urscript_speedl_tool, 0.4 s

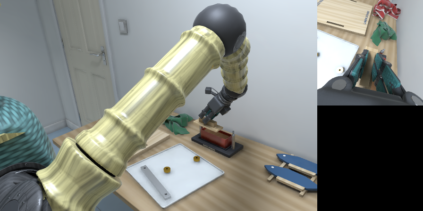R 169 557 1091, -42 76 49, 76 0 65, 21. Base. Camera 730, -4 41 91, 100 9 0

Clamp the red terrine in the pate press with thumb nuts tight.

speedl(in_tool([-0.072, 0.127, 0.066, 0.01, -0.01, -0.02]), a=5)
rq_move(232)
set_base([0.000, 0.000, 0.000])
